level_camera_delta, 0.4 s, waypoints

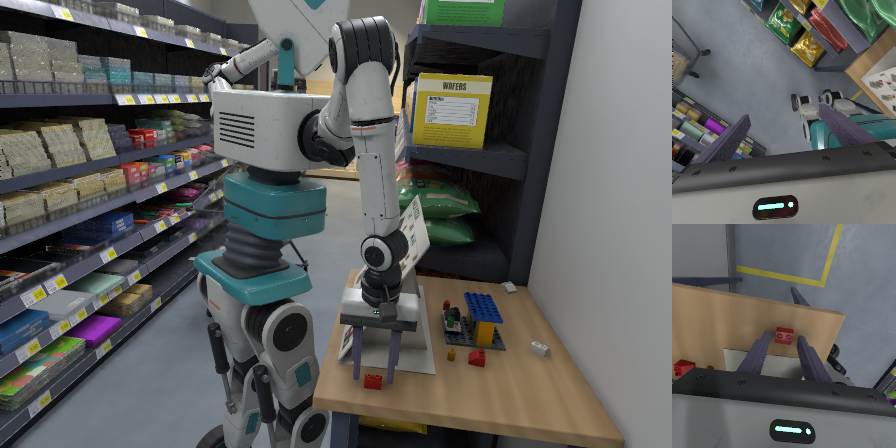R 96 495 709, 2 99 14, -99 0 12, 50. L -154 111 1494, 0 100 0, 65 0 -76, 128. Base. Camera 520, 2 29 96, 100 -5 0

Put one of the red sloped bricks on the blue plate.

R500503500500500500460 L500500500 B500500500
